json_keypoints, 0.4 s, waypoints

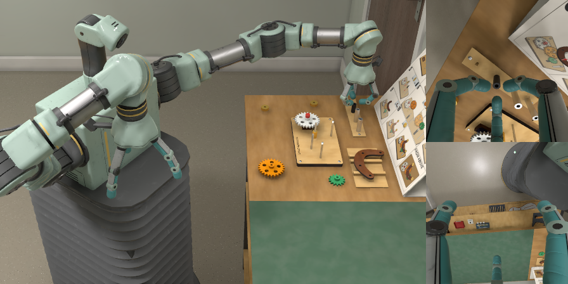R 333 -189 311, 0 0 -100, 0 100 0, 142, tips 0 -82 147, 71 41 147, -71 41 147. L 448 672 42, 0 0 -100, 96 26 0, 24, tips 0 20 133, 18 -10 132, -18 -10 133. Base. Camera 1038 -872 1163, -47 63 -63, 81 59 -1
{"right": {"points": [333.2, -189.1, 431.3, 332.9, -270.1, 311.3, 333.0, -108.0, 311.3], "thumb": [0.0, -81.8, 146.7], "index": [70.7, 40.8, 146.7], "middle": [-70.7, 40.8, 146.7]}, "left": {"points": [448.4, 672.4, 162.5, 469.6, 678.2, 42.4, 427.0, 666.6, 42.5], "thumb": [0.0, 19.6, 132.7], "index": [17.6, -9.9, 132.4], "middle": [-17.7, -10.2, 132.6]}, "base": [0.0, 0.0, 0.000]}

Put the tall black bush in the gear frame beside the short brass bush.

{"right": {"points": [333.1, -188.7, 431.3, 333.0, -269.7, 311.2, 333.0, -107.6, 311.4]}, "left": {"points": [447.6, 672.5, 144.5, 461.6, 676.4, 24.5, 433.3, 668.7, 24.5], "thumb": [0.0, 11.8, 132.7], "index": [10.8, -6.5, 132.5], "middle": [-10.9, -5.8, 132.6]}, "base": [0.2, 0.0, 0.000]}
